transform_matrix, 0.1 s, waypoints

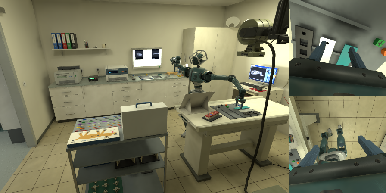R 319 -149 429, 0 0 -100, 0 -100 0, 110. L -39 699 75, 1 -1 -100, -14 -99 0, 65. Base. Camera 1842 1771 876, -42 -84 -34, -89 45 -1
right matrix: 1.000 0.000 0.000 0.319 0.000 -1.000 0.001 -0.149 0.000 -0.001 -1.000 0.429; gripper: 0.110
left matrix: 0.990 -0.143 0.010 -0.039 -0.143 -0.990 -0.006 0.699 0.011 0.005 -1.000 0.075; gripper: 0.065
base: 0.000 0.000 0.000

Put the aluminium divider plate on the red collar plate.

right matrix: 1.000 0.000 0.000 0.319 0.000 -1.000 0.000 -0.149 0.000 0.000 -1.000 0.429
left matrix: 0.983 -0.186 -0.002 -0.091 -0.186 -0.983 -0.004 0.726 -0.001 0.004 -1.000 0.073
base: 0.001 0.000 0.000
